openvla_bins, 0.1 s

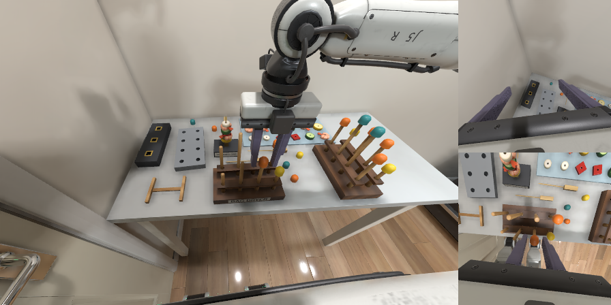R 86 20 378, 0 68 74, 100 -1 0, 40. L -216 -341 281, -30 20 93, 85 -38 36, 128. Camera 459, 0 -68 -74

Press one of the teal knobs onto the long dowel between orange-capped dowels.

129 123 123 128 128 128 79 128 128 128 128 128 128 255
